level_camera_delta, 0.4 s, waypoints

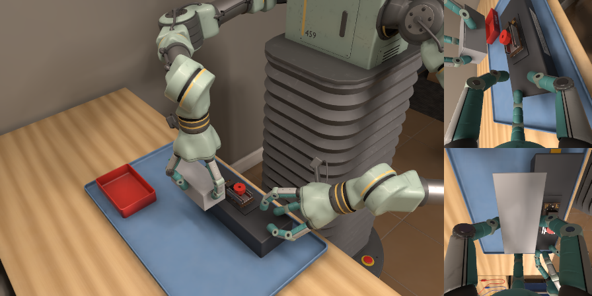R -69 575 608, 1 100 -1, 99 -1 16, 66, tips 0 -36 145, 35 21 146, -40 24 146. L 83 636 563, -76 58 29, 58 41 71, 37, tips 0 27 147, 23 -13 147, -23 -13 147. Base. Camera 725, -3 62 78, 100 4 0

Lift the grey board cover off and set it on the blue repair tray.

R441553483500500500485t500535484i455472472m545473477 L499479500500500500501t500500500i500500500m500500500 B500500500
